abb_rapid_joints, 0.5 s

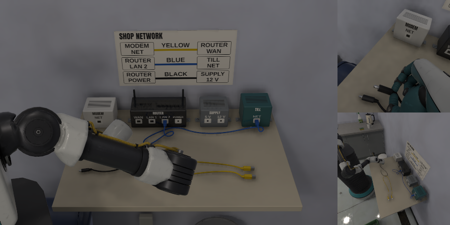R joints -33 57 119 29 -37 65, 355 -360 47, 10 40 -91, 93 -36 -6, 0, tips 16 37 106, 19 54 108, 7 45 63, -10 42 56, -22 42 51. Torso joints 444. Base. Camera -705 -173 994, 74 -32 -59, -41 -91 -2
MoveAbsJ [-33.4,56.7,119.0,29.1,-36.9,64.5], vmax, fine, tool0;
g_MoveTo 0.0;
Set_thumb [16.1,36.6,106.3];
Set_index [18.8,53.8,107.8];
Set_middle [6.6,44.7,63.0];
Set_ring [-10.1,42.3,56.1];
Set_little [-22.0,41.8,50.7];
Set_torso [443.9];
Set_base [0.0,0.0,0.0];

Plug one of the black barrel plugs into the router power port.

MoveAbsJ [-32.3,54.2,116.3,28.6,-36.9,63.6], vmax, fine, tool0;
Set_thumb [18.1,43.6,103.3];
Set_index [19.8,47.8,104.8];
Set_middle [6.6,44.2,63.4];
Set_ring [-10.2,42.5,56.0];
Set_little [-21.5,41.4,51.0];
Set_base [0.0,0.1,0.0];
